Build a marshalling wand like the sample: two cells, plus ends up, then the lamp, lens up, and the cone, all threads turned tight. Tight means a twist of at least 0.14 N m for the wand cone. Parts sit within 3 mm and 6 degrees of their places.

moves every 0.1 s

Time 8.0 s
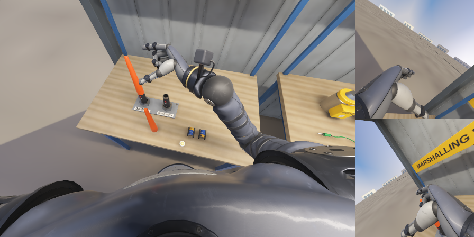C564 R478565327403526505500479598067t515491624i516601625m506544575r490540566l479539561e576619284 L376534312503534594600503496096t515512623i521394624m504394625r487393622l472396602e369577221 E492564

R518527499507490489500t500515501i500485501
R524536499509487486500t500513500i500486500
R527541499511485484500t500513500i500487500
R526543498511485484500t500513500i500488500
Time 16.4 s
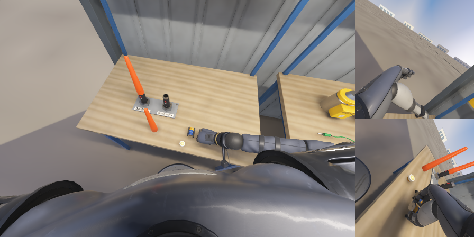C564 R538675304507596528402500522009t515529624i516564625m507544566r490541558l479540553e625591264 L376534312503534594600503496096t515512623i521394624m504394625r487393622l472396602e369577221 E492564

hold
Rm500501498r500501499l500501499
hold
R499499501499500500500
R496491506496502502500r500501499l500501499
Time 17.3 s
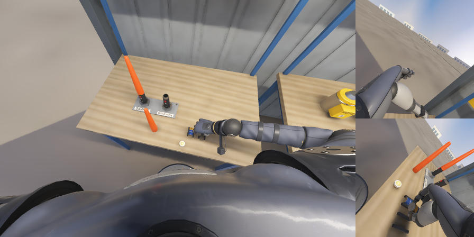C564 R530665313499599512405495531010t515529624i516564625m507545563r490542556l478542551e623588275 L376534312503534594600503496096t515512623i521394624m504394625r487393622l472396602e369577221 E492564

R472472537485509510500
R471473537485509509500
R471475537485509510500
R471476537485509510500
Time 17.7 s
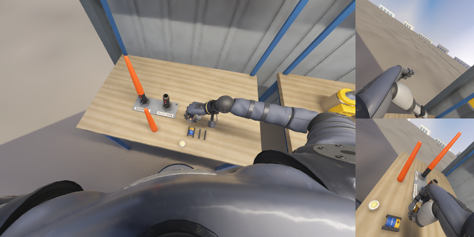C564 R517653328485598491411490545010t515529624i516564625m507545563r490542556l478542551e616589288 L376534312503535594600503496096t515512623i521394624m504394625r487393622l472396602e369577221 E492564

R471477538484509510500
R470478538484509510500
R470479538484509511500
R470482538484510511500
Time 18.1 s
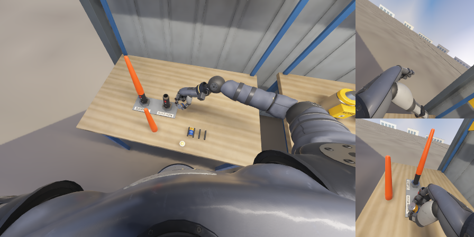C564 R504644344467590471420490559010t515529624i516564625m507545563r490542556l478542551e604592299 L376534312503535594600503496096t515512623i521394624m504394625r487393622l472396602e369577221 E492564

R469484539484510511500
R469487540484510511500
R469490539484510512500
R470494537484510511500
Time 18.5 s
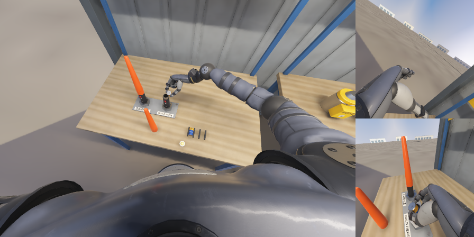C564 R489637360448573456431493572010t515529624i516564625m507545563r490542556l478542551e586596308 L376534312503535594600503496096t515512623i521394624m504394625r487393622l472396602e369577221 E492564

R473499533485509510500
R481503524488507508500
R488505515492505506500
R495503507496503503500t503517495r500501500
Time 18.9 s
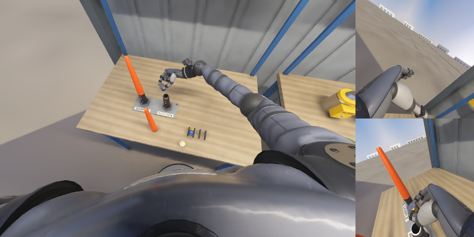C564 R480637371435557450439499579010t515529624i516564625m507545563r490542556l478542551e571598312 L376534312503535594600503496096t515512623i521394624m504394625r487393622l472396602e369577220 E492564

R499501502
hold
hold
R503501496
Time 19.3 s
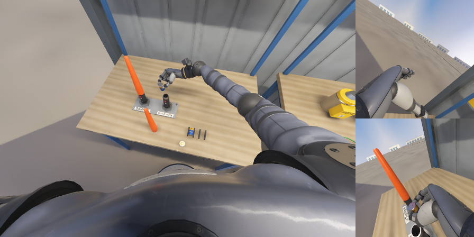C564 R479637372434556450440500580010t516529624i516564625m507545563r490543556l478542551e569598312 L376534312503535594600503496096t515512623i521394624m504394625r487393622l472396602e369577221 E492564

R506501491e514502496
R509502487499500501500e518503493
R510503485
R509504486
